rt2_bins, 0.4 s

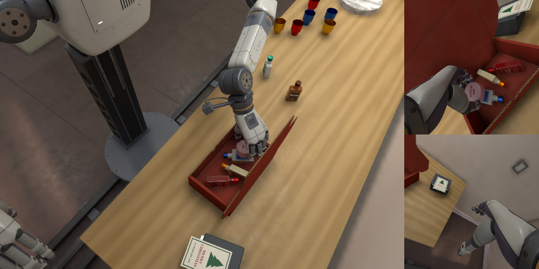R 408 -473 313, 0 0 -100, 100 0 0, 96, tips 15 -12 123, 21 106 124, 4 106 125, -13 107 122, -28 104 102. L 556 48 88, 0 1 -100, -95 30 0, 46, tips 15 -16 124, 21 -76 125, 4 -77 125, -12 -69 122, -28 -71 109. Base. Camera 705 -334 823, -33 39 -86, 76 65 0

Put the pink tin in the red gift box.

0 128 128 128 128 128 128 0 128 128 128 128 128 128 128 128 128 128 128 128 128 128 128 129 129 100 126 128 126 173 128 128 128 128 128 128 128 128 128 128 128 128 128 128 128 128 128 128
